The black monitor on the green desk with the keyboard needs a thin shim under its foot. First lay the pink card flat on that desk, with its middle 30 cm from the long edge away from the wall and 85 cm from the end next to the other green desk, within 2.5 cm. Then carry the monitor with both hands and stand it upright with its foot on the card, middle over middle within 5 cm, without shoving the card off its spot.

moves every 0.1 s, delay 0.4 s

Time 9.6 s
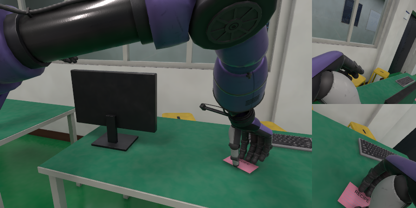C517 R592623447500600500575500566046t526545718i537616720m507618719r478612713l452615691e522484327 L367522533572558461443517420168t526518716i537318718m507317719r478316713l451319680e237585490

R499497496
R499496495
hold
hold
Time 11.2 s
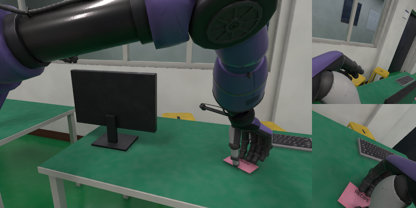C517 R592623447500600500575500566046t526545718i537616720m507618719r478612713l452615691e522484327 L367522533571559461442517420168t526518716i537318718m507317719r478316713l451319680e225577495

Le478480505
Le480479505
Le481478505
Le486483503
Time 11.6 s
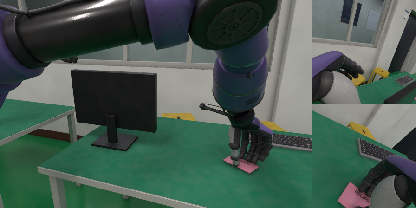C517 R592623447500600500575500566046t526545718i537616720m507618719r478612713l452615691e522484327 L367522533571559461442517420168t526518716i537318718m507317719r478316713l451319680e212568498

hold
hold
hold
hold
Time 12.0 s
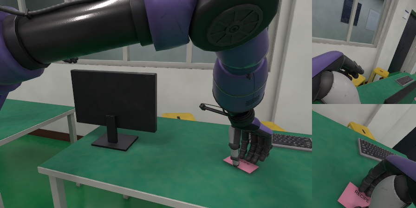C517 R592623447501600500575500566046t526545718i537616720m507618719r478612713l452615691e522485326 L367522533571558461442517420168t526519716i537318718m507317719r478316713l451319680e201558500

hold
R499497497t501506499i500497499m500498499r500501500l500501500 L500500498t500492501i500508501m500508500r500508500l500506503
R499496497t501501500i500502500m500502500r500507500l500507500 L500501497499499500500t500489501i500512501m500512500r500512500l500509505
R500495497t500495500i500507500m500506500r500512500l500513500 L501502496499498499500t500488501i500513500m500512500r500512500
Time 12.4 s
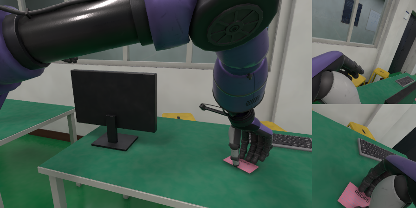C517 R592623447501600500575500566046t526545718i537616720m507618719r478612713l452615691e522485326 L367522533572558461443517420168t526519716i537318718m507317719r478316713l451319680e199556500

R500493497t500493500i500509500m500507500r500513500l500513500 L501502495498498499500t500487500i500511500m500512500r500512500l501505502
R499488497t500493500i500508500m500506500 L502503494498498499500t500487500i500512500m500512500r500512500l501508504
R498481498i500504500m500504500 L502503495498498499500t500488500i500512500m500512500r500512500
R493471499499499499500i500501500 L502503494498498499500t500488500i500511500m500512500r500512500l500505502
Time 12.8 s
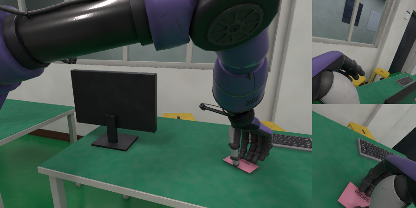C517 R592622447501600500575500566047t526546718i537618719m507619719r478616713l452619691e522485326 L367523533572558461443516419155t527509717i537329720m507327719r478326713l451326684e199556500

R486462501498498498500 L501502494498498499500t500488500i500512500m500512500r500512500l500509504
R478455505496497497500i500499500m500499500 L501503494498498499500t500489500i500512500m500512500r500512500l500516503
R473452507495496496500 L501503495498497499500t500490500i500510500m500511500r500511500l500518502
R470452508494496496500 L501503495498497499500t500498500i500505500m500505500r500505500l500507500
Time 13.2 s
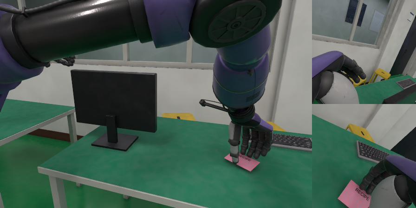C517 R592617447501600500575499566062t526538718i537627719m507627719r478627713l452630691e521484324 L368524531574555462446515417123t527493718i537345719m507342719r478342713l452335688e198558499

R469453507494496497500m500499500 L501502494498498499500t500498500i500502500m500504500r500503500l500503500
R469454508494496497500e488467524 L502502494498498499500i500501500m500501500
R468455508494496497500e487467525 L502503495498498499500t500491500i500505500m500503500
R467456508494495497500 L502504495498498499500t500498500i500501500m500501500
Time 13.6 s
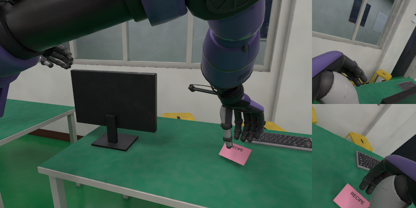C517 R584601450507600499572496569062t526538718i537626719m507627719r478627713l452630691e518474320 L369526530576553463450513415097t527480718i537358719m507356719r478356713l452352691e198561498

R466455510494495497500 L502502495499498499500t500491499i500504499m500503499
R465456510494496497500 L502502494499498499500t500502500i500498500m500499500
R464458511494496496500 L502503494498498499500m500499500
R463459511495495496500 L502504494498498499500
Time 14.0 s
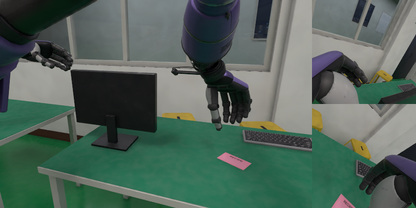C517 R570580455516599494568494573062t526538718i537626719m507626719r478627713l452630691e513461320 L370527528579550464453511412087t527474718i536362719m507360719r478358713l452355691e198563497

R462460512495494496500 L501503495498498499500i500499500
R461460512495494495500 L501502494498498499500t500501500
R460462513494495495500e485479532 L502502494498498499500
R457464513494495495500e493491529 L502504494498498499500
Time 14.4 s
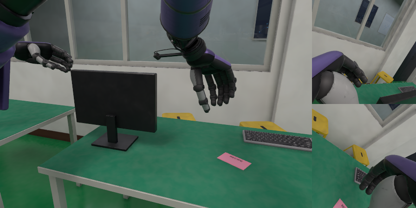C517 R558564459523597489563493577062t526538718i537626719m507626719r478627713l452630691e505446324 L371529526580548466456510411087t527474718i537361719m507360719r478358713l452355691e198566496

R457467513494495495500e499499529 L503504495498498499500e504505499
R456469514494494495500e501501531 L503503494498498499500e505505499
R454470515494494495500e498498536 L502501494498498499500
R453472515494493494500e499501540 L502503494498498500500
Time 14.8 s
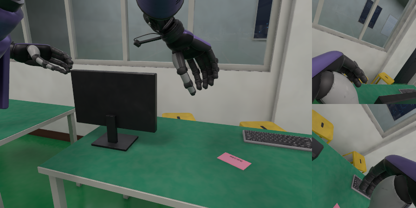C517 R541545465534593485556493583062t526538718i537626719m507626719r478627713l452630691e496434328 L372530525583546468460507409089t526476718i537360719m507360719r478358713l452355691e198569495

R451475516494493494500e501505543 L502503495498498499500
R450480516494493494500e498504548 L503503494498498499500
R449484516493493494500e497505552 L502504494498498499500
R447487517493493493500e498510557 L501503495498498499500
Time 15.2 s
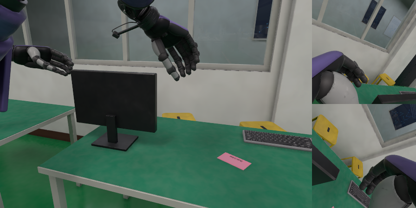C517 R523531471545587481549494587062t526538718i537626719m507626719r478627713l452630691e495432334 L373532523585543469464505407090t526476718i537360719m507360719r478358713l452355691e199571493

R447492517494493493500e498514561 L502503495498498499500
R451498516494494494500e496516560 L503503494498499499500
R457500514494494495500e494515555 L503503494498499500500
R468502510495496497500e493511544 L501502496
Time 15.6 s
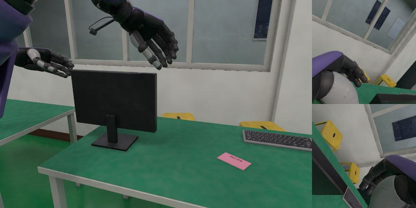C517 R502522478557580480539495592062t526538718i537626719m507626719r478627713l452630691e494433346 L374533521587541471467503405090t526476718i537360719m507360719r478358713l452355691e200574492

R480501506497497498500e496510533 L501499497500500499500
R490501501e500511522
L500499498500500500500
hold
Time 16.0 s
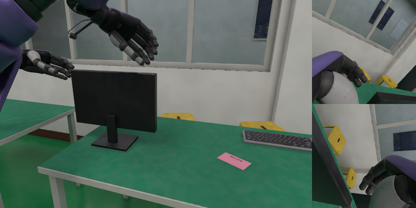C517 R484520485567571480531498595062t526538718i537626719m507626719r478627713l452630691e493437365 L375535520588539473470500405090t526476718i537360719m507360719r478358713l452355691e202577491

hold
hold
hold
R499500499 L500499498
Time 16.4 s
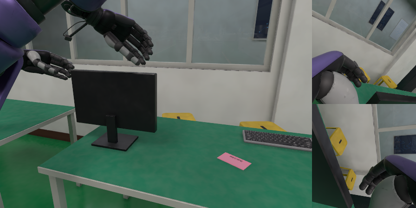C517 R480520486568570479529499596062t526538718i537626719m507626719r478627713l452630691e492438371 L375535520588539473470500404090t526476718i537360719m507360719r478358713l452355691e202578491

R499500499
R499500499
L499499498
R499499499
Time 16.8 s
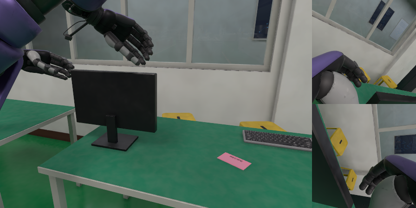C517 R480520486568571479529500596062t526538718i537626719m507626719r478627713l452630691e492439370 L375535520588539473470500405090t526476718i537360719m507360719r478358713l452355691e202578491

hold
R504499497500501501500t500496500i500504500m500504500r500504500l500505500
R514498494501502503500
R528499490503504505500e518517489
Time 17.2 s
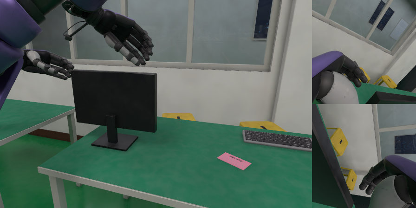C517 R480520486568571479529500596062t526538718i537626719m507626719r478627713l452630691e492439371 L375535519588539473470500405090t526476718i537360719m507360719r478358713l452355691e202578491

R543501485506506508500i500501500e526525478
R552506482506507509500e530531472
R554509481506507509500e528533472
R551514482506507508500e525533475
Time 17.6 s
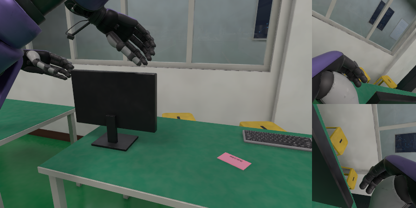C517 R484520485566572479531500595068t526535718i537629719m507630719r478631713l452634691e494439369 L375535519588539473470500405090t526476718i537360719m507360719r478358713l452355691e202578491

R549517483506507508500e522533478
R548522483506507507500e518532482
R547526483506507506500e516532483
R545528484505507506500e514532485
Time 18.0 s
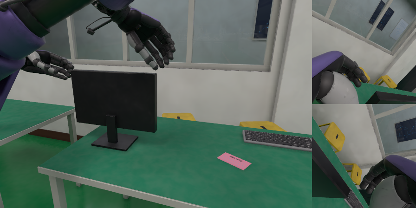C517 R504524478553582479541497591069t526534718i537630719m507630719r478631713l452635691e506451353 L375535519588539473470500404090t526476718i537360719m507360719r478358713l452355691e202578491

R543530485505506506500
R541533485505506505500
R540534485505506505500
R538535485505505505500
